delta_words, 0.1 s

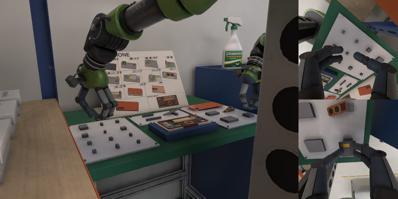R 393 219 828, 1 100 1, 87 -1 49, 22, tips 0 -20 145, 12 20 147, -12 20 147. L -150 186 572, 0 100 0, -84 0 55, 22, tips 0 20 130, 12 -19 131, -12 -19 131. Base. Camera 271, 0 23 97, 100 2 0

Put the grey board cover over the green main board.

R up 2 near 1 tipaway 0 close 15t500505499i500495498m500494498 L right 0 open 1t500501500i500500500m500500500 B500500500
